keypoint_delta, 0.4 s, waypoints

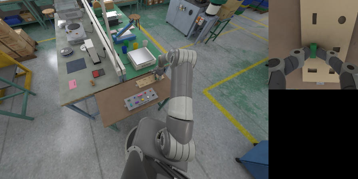R 264 848 646, 0 100 0, -42 0 91, 8, tips 0 -17 175, 30 121 160, 0 15 178, -30 122 160. Base. Head 20 60. Camera 883, 0 87 50, 100 0 0

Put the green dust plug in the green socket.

R499493500496501508503500493t500508497i500487509m500490496r500487510 B500500500
